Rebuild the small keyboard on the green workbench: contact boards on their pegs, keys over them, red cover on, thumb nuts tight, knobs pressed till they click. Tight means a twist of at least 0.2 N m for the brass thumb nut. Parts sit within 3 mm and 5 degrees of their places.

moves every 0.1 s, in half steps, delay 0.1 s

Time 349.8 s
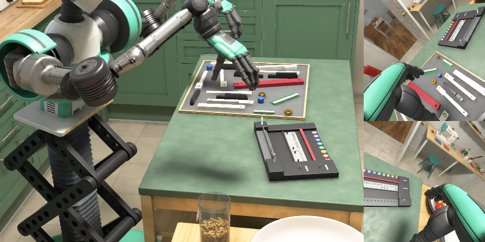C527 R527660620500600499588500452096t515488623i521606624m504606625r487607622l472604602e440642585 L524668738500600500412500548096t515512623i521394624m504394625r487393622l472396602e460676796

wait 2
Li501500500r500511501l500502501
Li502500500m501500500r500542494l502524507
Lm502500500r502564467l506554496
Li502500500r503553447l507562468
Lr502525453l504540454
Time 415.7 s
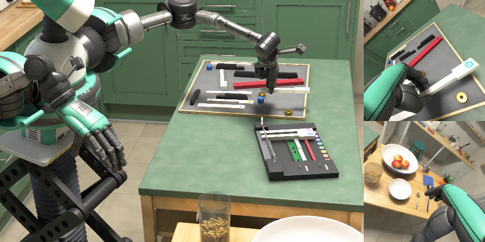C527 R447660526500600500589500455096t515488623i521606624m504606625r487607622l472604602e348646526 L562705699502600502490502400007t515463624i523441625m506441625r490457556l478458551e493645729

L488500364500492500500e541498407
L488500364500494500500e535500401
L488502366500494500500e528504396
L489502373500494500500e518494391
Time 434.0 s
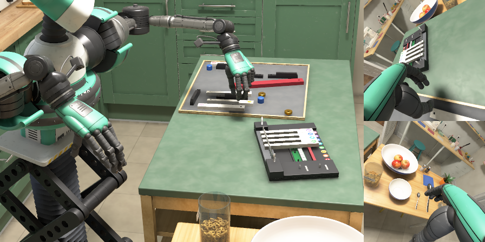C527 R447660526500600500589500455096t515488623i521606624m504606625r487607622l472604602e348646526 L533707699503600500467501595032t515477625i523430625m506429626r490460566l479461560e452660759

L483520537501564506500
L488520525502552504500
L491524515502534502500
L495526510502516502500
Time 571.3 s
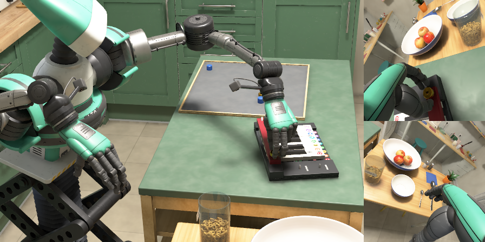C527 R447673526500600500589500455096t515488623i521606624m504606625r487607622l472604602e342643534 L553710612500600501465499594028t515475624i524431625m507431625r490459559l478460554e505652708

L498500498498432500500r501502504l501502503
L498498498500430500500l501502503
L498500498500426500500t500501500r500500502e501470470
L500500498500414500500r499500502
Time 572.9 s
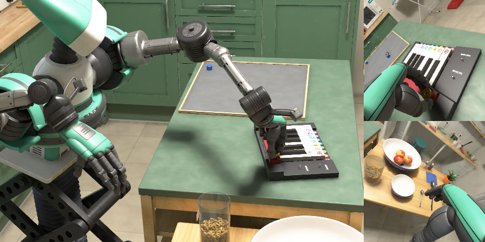C527 R447673526500600500589500455096t515488623i521606624m504606625r487607622l472604602e342643534 L554711611500600500450500413020t515472624i524438626m507436625r490460566l478461559e504648664

Lt503469487i498515494m499514493l501499497
L498500502500502500500i497516494m499516493r500500497
L498500502498520500500r500500497l500500498
L500500502500546500500l500500498e506478543
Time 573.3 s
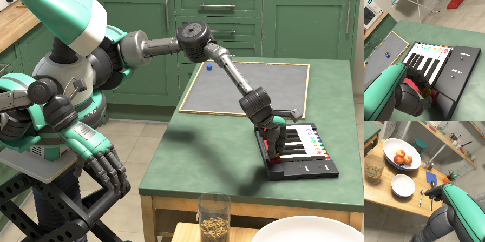C527 R447673526500600500589500455096t515488623i521606624m504606625r487607622l472604602e342643534 L553711611500600500450500414016t515468623i524439625m506436624r490460563l479460557e504648664

L498500502500572500500t502472488m500515494r500500497l500500498
L498500502500590500500t501473489i498515495m500514495l500499498
L498498502500600500500t501475490i498514495m500513495r500499497l500499498e507480595
L500498502500604500500t500476491i498513495m500512495l500499498
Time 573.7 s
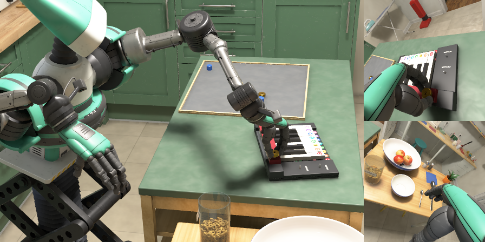C527 R446673526500600500589500455096t515488623i521606624m504606625r487607622l472604602e342643534 L553711611500600500416500446016t516469624i524439625m505437624r490460560l479460554e505643677

L500498502500604500500t499479492i498511496m500511495r500499498l500499498e497498598
L500498502500604500500t499480493m501510496r500499498l500499498
L500498502500600500500t499482494i498510497m501509497e493514582
L500498504498596500500t499482494r500499499
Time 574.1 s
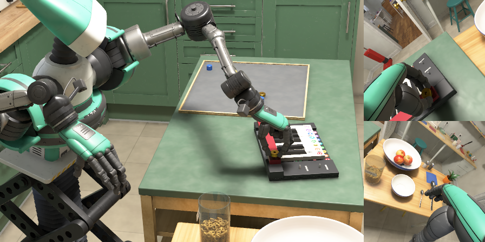C527 R446673526500600500589500455096t515488623i521606624m504606625r487607622l472604602e342644534 L553711611499600501402499519016t516469624i524439625m506437625r490459557l478458552e505643696

L500498504498588500500i498509497r499498499
L502498504498578500500m499509496
L502498502498572500500m499510496
L502498502498568500500t500481494i499510497e503530510
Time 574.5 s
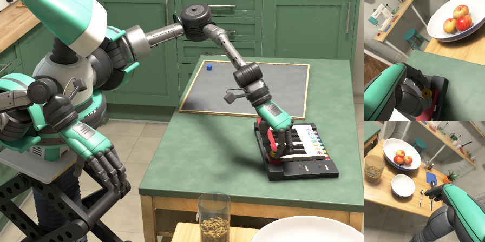C527 R447673526500600500589500455096t515488623i521606624m504606625r487607622l472604602e342644534 L552711611499600501433499574017t515469624i523438625m507436625r490457556l478458551e505648707

L504498504498568500500t500479493i499511497m500511496
L504500504500570500500i498511496
L504500502500578500500
L504500502500584500500t499481493i498510496m499510495e514530451
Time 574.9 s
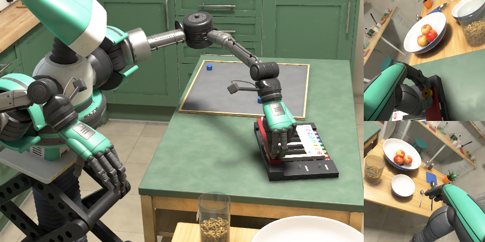C527 R446673526500600500589500455096t515488623i521606624m504606625r487607622l472604602e342643534 L553711612500600501477499597017t515469624i524439625m507436625r490457556l478458551e506655707

L504500502500592500500t499482494m499510496
L504500502500598500500
L504500502500590502500t500480493
L504500502500578502500
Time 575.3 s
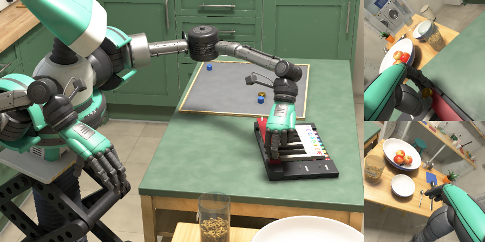C527 R446673526500600500589500455096t515488623i521606624m504606625r487607622l472604602e342644534 L553711612501600501542499591017t515469624i524439625m506436625r490457556l478458551e509661692

L504500500500568500500t499484495i498508497m500509496
L502500500500542500500t500495499i499503499m500503499
L500500500502512500500t500501500i500500499m499500500
L502500502502486500500t500501500i500499500m500499500e504492524
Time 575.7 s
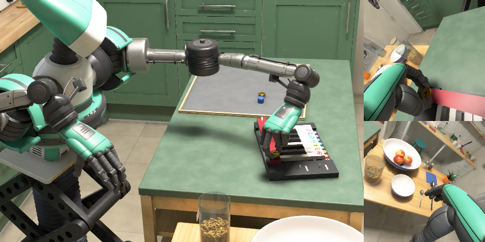C527 R446673526500600500589500455096t515488623i521606624m504606625r487607622l472604602e342644534 L553711612500600499578500563017t515469624i524438625m507435625r490457556l478458551e508663671

L502500502500468500500t499502500i500498500m500498500
L502498502500440500500t500502500i500498500m500498500
L500496500500416500500t500504500i500497500m500497500
L500494502498404500500i500497500e493480622
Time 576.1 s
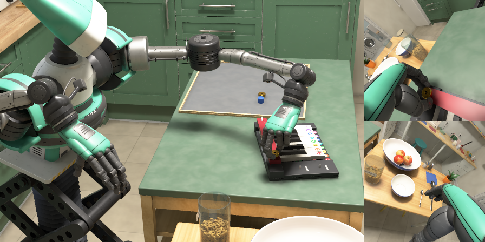C527 R447673526500600500589500455096t515488623i521606624m504606625r487607622l472604602e342644534 L553711612500600501562499579023t515471624i525435625m506433625r490457556l478458551e509662682

L498494502498402500500m500499500
L498494500496408500500i500498500r500501501l500501501
L498496498496416500500r500501502e483466557
L498496498498426500500t500501500r500502504l501501504
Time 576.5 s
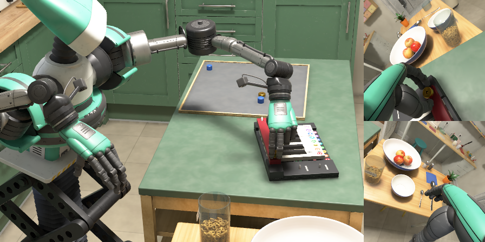C527 R446673526500600500589500455096t515488623i521606624m504606625r487607622l472604602e342643534 L553710612500600501490499599028t515474624i525432625m506431625r490457556l478459551e506655706

L498498498498432500500i499500500l501501502
L498498498498434500500i499500500r500501506l501501505
L498498498500434500500e495460493
L498498498500430500500r500501504
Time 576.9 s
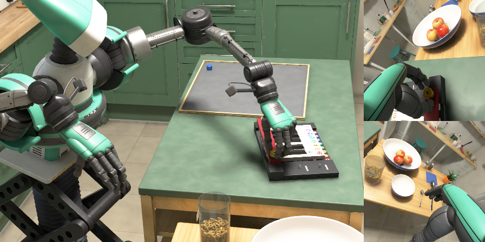C527 R447673526500600500589500455096t515488623i521606624m504606625r487607622l472604602e342643534 L553710612500600500448500585029t515475624i524431625m506431625r490459560l478460554e505650708

L500500498500426500500r500501503l500500502
L500500498500416500500r500500502l500500502e502472458
L500500498500406500500r500500502e504472438
L500498498500398500500e503474418
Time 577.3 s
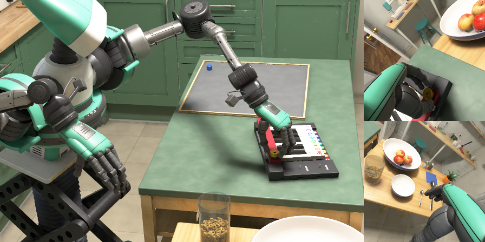C527 R447673526500600500589500455096t515488623i521606624m504606625r487607622l472604602e342643534 L553711612500600500411500546029t515475624i524431625m506431625r490460565l478460558e504643702

L500500498500392502500l501501501
L500500498502388502500e499496396
L498502498502386502500t500499500i500501500m500502500
L498502498502388500500t500496500i500504500m500505500
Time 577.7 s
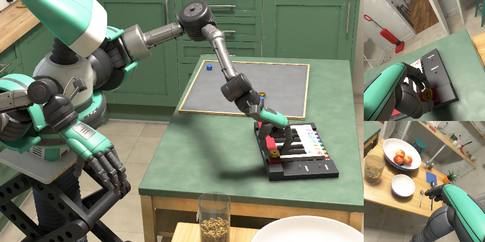C527 R447673526500600500589500455096t515488623i521606624m504606625r487607622l472604602e342644534 L553710611500600499404500471029t515475624i524431625m506431625r490460566l479461560e505640684

L498504500502392502500m500505500e488532392
L496506500502424502500t500496500i500504500m500505500
L496504498500468502500t500501500i500504500m500504500
L496504500500494502500t501493498i500503499m500505497r500500499l500500499
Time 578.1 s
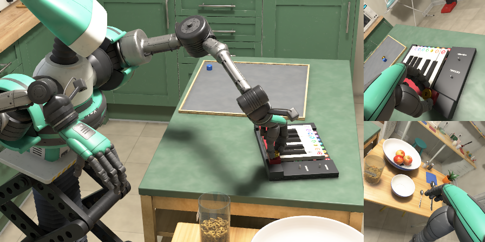C527 R447673526500600500589500455096t515488623i521606624m504606625r487607622l472604602e342644534 L554711611501600500447500415022t514472624i524435625m506435626r490460566l479461560e503645665

L498502500t502483495i499507498m500509496r500500497l500500498
Lt503474491i498510496m499513494l501500497
Lt502478493i498509497m499511496r500500497
Li498510497m499512495r500500497l501499497
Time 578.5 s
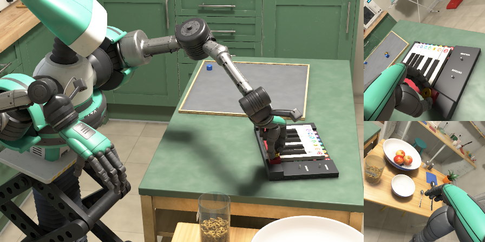C527 R447673526500600500589500455096t515488623i521606624m504606625r487607622l472604602e342644534 L553711611500600500450500414018t515470623i524437625m506437625r490460564l479461558e503646664

L500500500500520500500
L500498500500546500500r500500497l500500498
L500498500500572500500r500500497l500500498
L500498500500590500500l500500498e507472583
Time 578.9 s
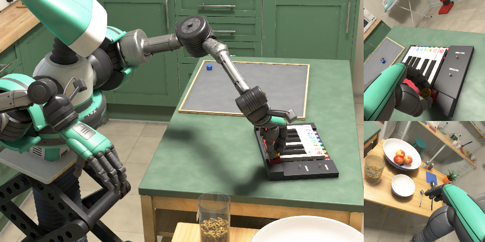C527 R447673526500600500589500455096t515488623i521606624m504606625r487607622l472604602e342644534 L553711611500600500437500423017t515469624i523437625m505437625r490460561l479460555e504644668

L500498500500600500500t501478492m501512495r500499497l500499498
L500498502500602500500t501475490i499512496m500514494l500499498
L500498502498602500500t502472489i498513496m500515494e499498598
L500498502498602500500t502471488i498514495m500515493r500499499l500499499
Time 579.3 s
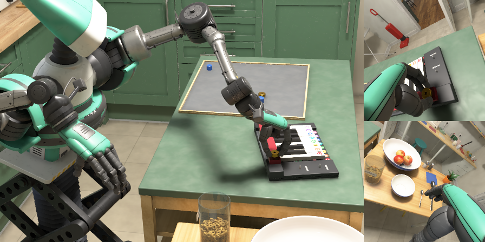C527 R446673526500600500589500455096t515488623i521606624m504606625r487607622l472604602e342644534 L553711611500600501402500482017t516469624i523438625m506437625r490460558l479460552e505640686

L500496502500600500500i498513495l500499499
L500498502500594498500t501474489i498512495m500514493r500499499e494522568
L502498500498586500500t500476491i498511496m500513494r500499499
L502496500498576500500t500477491i498510496r500498499
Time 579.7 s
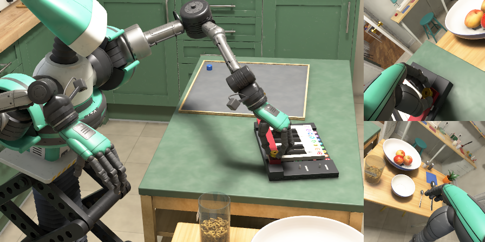C527 R447673526500600500589500455096t515488623i521606624m504606625r487607622l472604602e342644534 L553711611500600501415500552016t516469624i524438625m506437625r490459557l478459551e504643703

L502496502498570500500t500478492i498510497m500512495
L502498502500566500500t500479492i498509497
L502498502500566500500t499479493
L502498502500570502500t499480493m500511495e509536487
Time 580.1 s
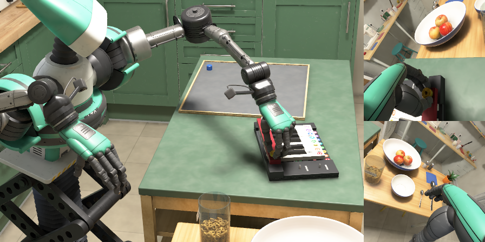C527 R447673526500600500589500455096t515488623i521606624m504606625r487607622l472604602e342644534 L553711612500600501453500588017t516469624i524438625m506437625r490457556l478458551e505650708

L504498502500576502500
L504498502500582502500
L502498502500592500500
L502500500500598500500t499478492i497511496m499513494e515522399
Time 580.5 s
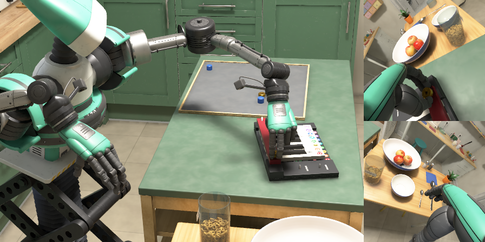C527 R446673526500600500589500455096t515488623i521606624m504606625r487607622l472604602e342643534 L553711612500600500515500599017t516469624i525437625m507437625r490457556l478458551e508660698

L502500500500592502500i497512496m499514494
L502498500502580502500t499477491
L502500500502566502500t499482494i498510497m500511496
L500500500502540500500t499494498i500504499m500504498
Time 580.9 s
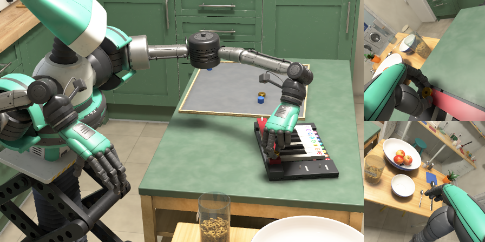C527 R446673526500600500589500455096t515488623i521606624m504606625r487607622l472604602e342643534 L553711612500600499571500571017t516468623i524436625m506437625r490457556l478458551e508663674

L500498502502512500500t500501500i501500500m500499500
L500498502502488500500t500502500i500499500
L500498502502468500500t500502500i499498500m500499500
L500498502502440500500t500502500i499498500m500498500e509488599
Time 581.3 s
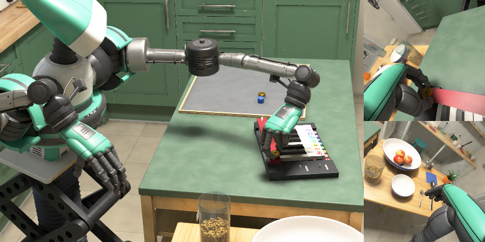C527 R447673526500600500589500455096t515488623i521606624m504606625r487607622l472604602e342643534 L554711612500600499576500565020t516470624i525435625m506435626r490457556l478458551e508663673

L500496502500418502500t500503500i499497500m500497500
L496494502498406502500i500498499e495478618
L496496500498404502500
L496498500498408502500m500499500r500501502l500501501
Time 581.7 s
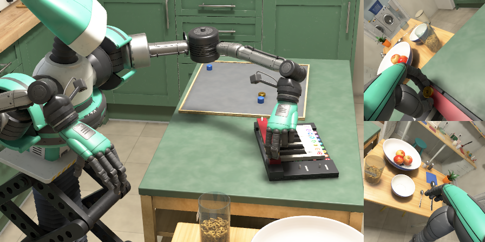C527 R447673526500600500589500455096t515488623i521606624m504606625r487607622l472604602e342643534 L554711612501600501532499595026t516473624i524431625m506432626r490457556l478458551e509660695

L496498500498416500500t499502501i500500501r500503503l501503503e483462555
L496498500498424500500r500502506l501502505
L498498498498430500500r500501504
L498500498500434500500r500500503
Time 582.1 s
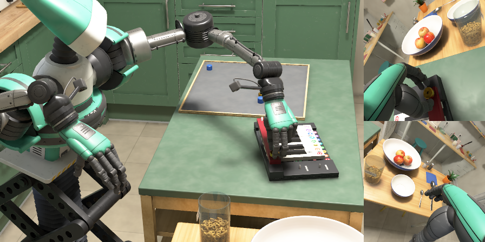C527 R447673526500600500589500455096t515488623i521606624m504606625r487607622l472604602e342643534 L553710612500600500471500596029t516475624i524431625m506431626r490459559l479461554e505652707

L498500498500436500500r500500502l500499503e491458489
L500498498500432500500
L500498498500428500500r500500502l500500503
L498500500500418502500r500500502e500468456
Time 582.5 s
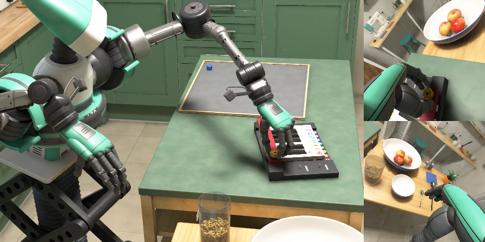C527 R447673526500600500589500455096t515488623i521606624m504606625r487607622l472604602e342643534 L553710611500600500429500571029t515475625i524431626m506431626r490459563l479460557e504644706

L500500498500408502500
L500498498500398500500r500500502
L500502498500390500500e501482404
L500502498502388500500
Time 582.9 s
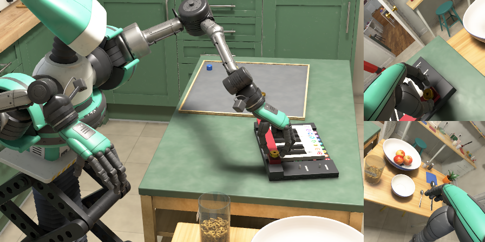C527 R447673526500600500589500455096t515488623i521606624m504606625r487607622l472604602e342643534 L553710611500600499401500513029t515475625i524431626m506431626r490459565l479461559e504639694

L500500498502388500500t500498500i500502500m500502500
L498502498502388502500t500494500i500506500m500506500e494526391
L498504498500388502500
L496504500502420502500t500498500i500505500m500506500
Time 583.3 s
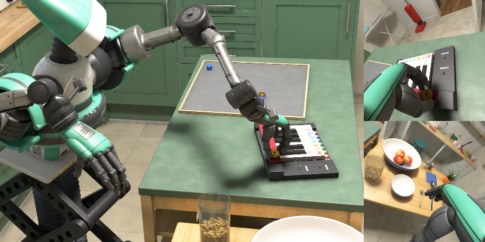C527 R447673526500600500589500455096t515488623i521606624m504606625r487607622l472604602e342643534 L554710611501600499422500437025t515474625i524433626m506433626r490459566l479461559e504640673

L496506500502464502500t501491497i499503498m500504497
Lt502480493i498508497m500510495r500500497l500500498
Lt503472489i498511495m500513493l501500497
L498500500500500502500t502471488i498513495m499515493
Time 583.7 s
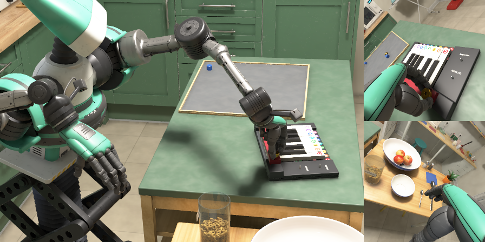C527 R447673526500600500589500455096t515488623i521606624m504606625r487607622l472604602e342643534 L554711611501600500450501413018t516470624i524438625m506436625r490459565l479461559e502645663

Lr500500497l501499498
Ll500500498
L498500502500518500500t502472488m500515493r499500497l500500498
L496500502500544500500r499500497l500500498e505474539
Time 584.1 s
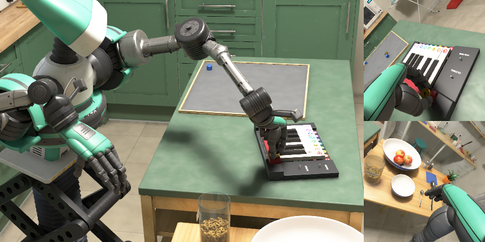C527 R447673526500600500589500455096t515488623i521606624m504606625r487607622l472604602e342643534 L554711611500600500450500413016t516468623i524439624m505436625r491459561l479460556e502645663

L496498502500570500500t501473489l500499498
L498498504500590500500t500474489i498512496r500499497l500499498
L498498504500602500500t500475490i498511496m500514494l500499498e507476595
L498498504500604500500
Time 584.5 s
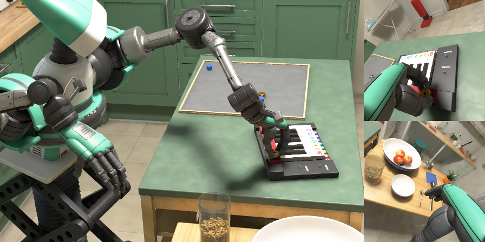C527 R447673526500600500589500455096t515488623i521606624m504606625r487607622l472604602e342643534 L553711611500600500417500445015t517468623i524439624m506436625r490459558l478459553e504640675

L500498504500604500500t499476491i498510497m499513495r500499499l500499498e501498599
L500498504500604500500
L500498504500602500500t499477491i498509497m499512495r500499499e496516584
L501498506500598500500t499478492r500499499
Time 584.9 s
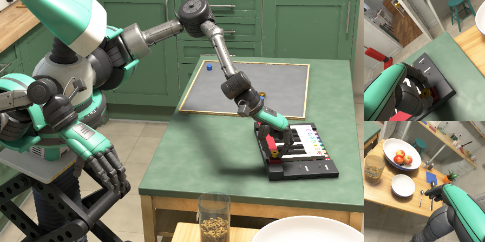C527 R446673526500600500589500455096t515488623i521606624m504606625r487607622l472604602e342643534 L553711611499600500401499517016t517468624i524439624m505436625r490458557l478458551e504639694

L503498506498588498500t499480492i498508497
L504498504498578498500t498480492m500511495
L506498505498570500500
L506498505498568500500t498477492i499510497m500512495e505532512
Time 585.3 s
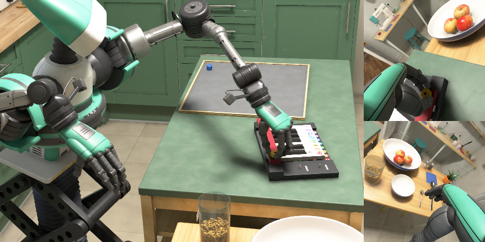C527 R446673526500600500589500455096t515488623i521606624m504606625r487607622l472604602e342643534 L552711611500600501432499573016t517469624i523438624m505436625r490457556l478458550e504645706

L506498505498568500500t499474490i498511496m500513494
L508498505500570498500t499474489
L508498505500576500500t498475490
L508498503498584500500
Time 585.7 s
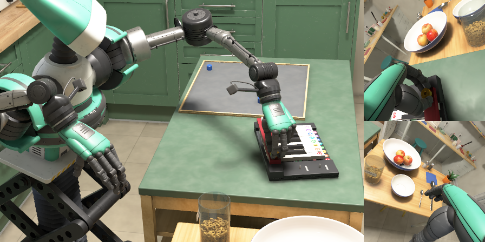C527 R446673526500600500589500455096t515488623i521606624m504606625r487607622l472604602e342643534 L552711611500600501475499597016t517468624i524438624m505436625r490457556l478458550e506652706

L508498503498592500500t498476490e516532431
L508498501498598500500e515524401
L508498501498592500500t497477491e508518390
L506500499500578500500e498514385
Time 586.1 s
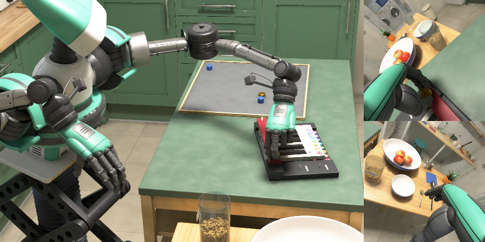C527 R446673526500600500589500455096t515488623i521606624m504606625r487607622l472604602e342643534 L553711612500600501539499592016t517468623i523438625m505436625r490457556l478458550e509660693

L506500499500568498500t497480493i499510497m500512495
L504498498500546500500t499491497i500504499m500505498
L502498498500518500500t501500500i500499500m500501500
L502498498500492500500t501501500m500499500
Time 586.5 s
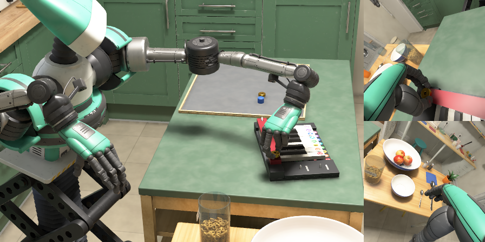C527 R446673526500600500589500455096t515488623i521606624m504606625r487607622l472604602e342644534 L553711612499600500578500563017t516469624i524438625m505435625r490457556l478458550e507662670

L502498500500472498500t500501500i499498500m500498500
L500498500500446500500t499502500i499498500m500498500
L500496500498422500500t499503500i500497500m500497500e505484619
L500494502498408500500i500497500
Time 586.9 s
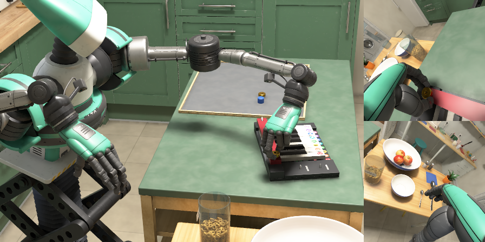C527 R447673526500600500589500455096t515488623i521606624m504606625r487607622l472604602e342644534 L554711612500600501564499577021t517471624i523435625m505433625r490457556l478458550e509662681

L498494502498404500500m500499500
L496496500498408500500e485466581
L498496500498416500500t499502500r500502503l500501501
L498498500498422500500m501499500r500502506l501502505
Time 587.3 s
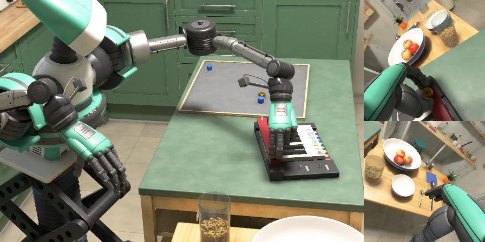C527 R447673526500600500589500455096t515488623i521606624m504606625r487607622l472604602e342643534 L553711612500600501501499600026t516473624i523432625m505432625r490457556l478458550e507656702

L498498498498430500500i500499500r500501505l500502504
L498498498498434500500t499501500r500500503l501501506e489454505
L500498498498436500500r500500502
L498498498500434500500r500500502l501500504
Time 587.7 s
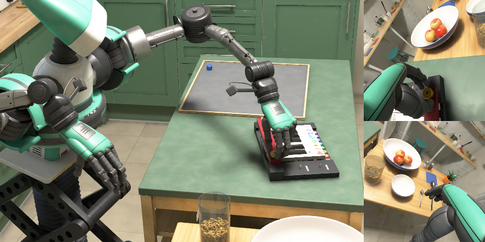C527 R447673526500600500589500455096t515488623i521606624m504606625r487607622l472604602e342643534 L553711612499600500451499587028t516475624i523431625m506431625r490459561l478460555e504648707

L498502500500430500500r500500502l500500502e500480478
L500500498500420500500r500500502
L500500498500410500500t500501501r500500502l500500501
L500498498500400500500r500500502
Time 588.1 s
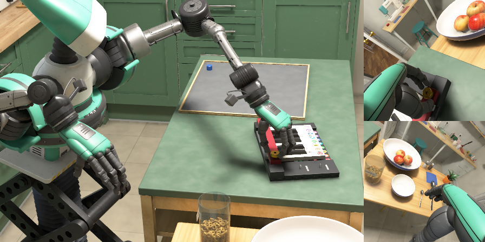C527 R447673526500600500589500455096t515488623i521606624m504606625r487607622l472604602e342643534 L553711612499600500414500551029t515475624i523431625m506431625r490459564l479460559e504642703

L500498498500392500500e502482408
L500500498502388500500
L500500498502386502500e496504389
L498500498502386502500t500494500i500504501m500505500
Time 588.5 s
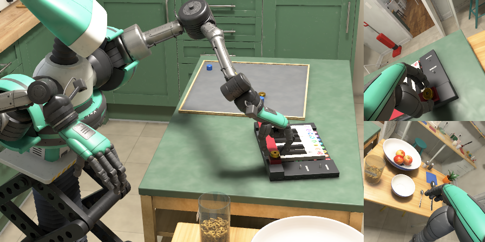C527 R447673526500600500589500455096t515488623i521606624m504606625r487607622l472604602e342644534 L553711611501600499405500467030t515476625i523431625m506431625r490459565l479460559e504639680

L498504500502386502500
L496504500502412502500t500494500i500504500m500505500
L496506500502456502500t500498500m500501500
L498504500500488502500t501490497i500505498m500504498l500500499
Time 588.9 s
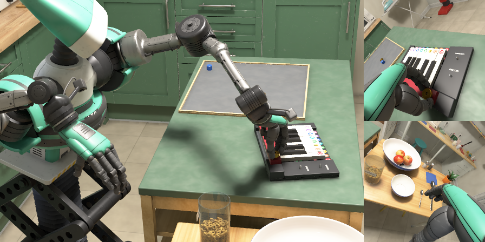C527 R447673526500600500589500455096t515488623i521606624m504606625r487607622l472604602e342644534 L554711611501600500445500416022t515471625i523435626m506434626r490459565l479460559e503645665

Lt502479492i499510497m499511495r500500497l500500497
Lt503469487i498515495m499516493
Lt503470487l501500497
Lt503470487i498515495m499517493r500500497l501499498
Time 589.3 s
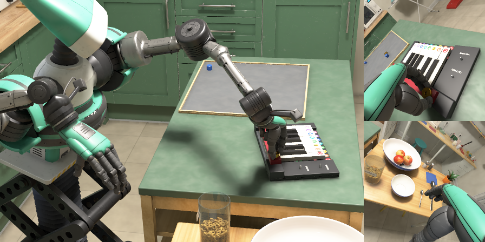C527 R447673526500600500589500455096t515488623i521606624m504606625r487607622l472604602e342644534 L554711611500600500450500413017t515468624i524438625m506435625r490459563l478460557e503646663

Ll501499498
Lm500516493r500500497l500500498
L498498502t503472488i497513495m501514494r500500497l500500498
Lt502475490i497512496m501512495l500500498
